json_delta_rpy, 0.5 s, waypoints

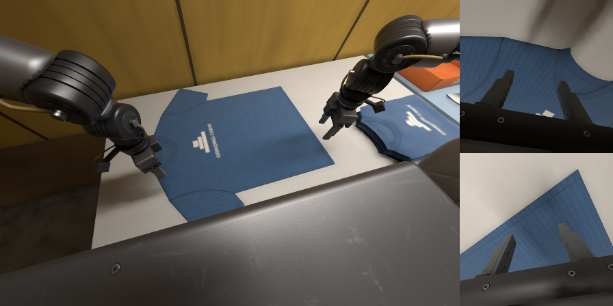R 376 -456 898, 0 0 -100, -93 36 0, 67. L 374 151 912, 0 0 -100, 93 36 0, 67. Base. Head -15 60. Camera 114 -17 1351, 48 -13 -87, -26 -97 0

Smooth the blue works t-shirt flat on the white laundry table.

{"right": {"position": {"x": -12.2, "y": -8.4, "z": -47.9}, "rotation": {"roll": 0.0, "pitch": 0.2, "yaw": 16.4}, "grip": 0.58}, "left": {"position": {"x": -21.5, "y": 6.6, "z": -58.2}, "rotation": {"roll": 0.0, "pitch": 0.1, "yaw": -16.8}, "grip": 0.58}}
